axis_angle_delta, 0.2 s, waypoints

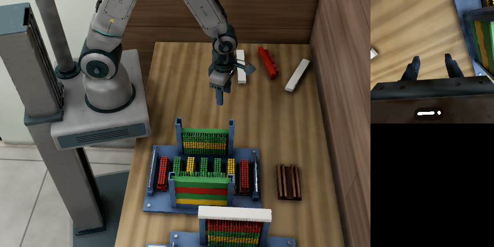R 419 -69 944, 2 -2 -100, -59 -81 1, 52. Base. Camera 166 -1020 1928, 8 65 -75, 98 -18 -4

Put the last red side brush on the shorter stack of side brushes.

position: 3.6 4.0 -0.7; rotation: 0.02 -0.01 -1.00 8.0
base: 0.0 0.0 0.0
